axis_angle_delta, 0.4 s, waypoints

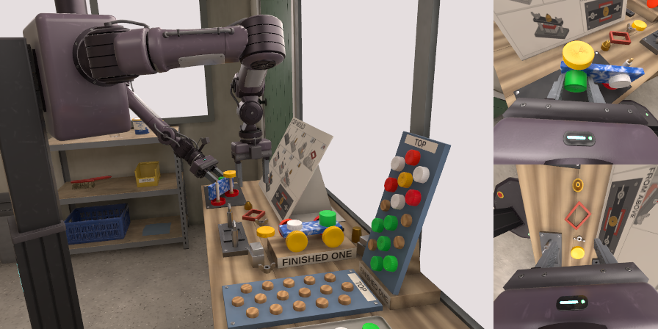R 458 -151 133, 0 0 -100, 96 -29 0, 70. L 516 128 50, 36 -73 -58, -90 -44 0, 41. Base. Camera -162 -1026 474, 55 80 -26, 82 -58 -5

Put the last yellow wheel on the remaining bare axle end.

right position: -2.7 -8.8 -0.2; rotation: 0.01 0.00 -1.00 11.0
left position: 0.0 -0.1 0.0; rotation: -0.95 0.31 0.01 0.1; gripper: 3.1
base: 0.0 0.0 0.0
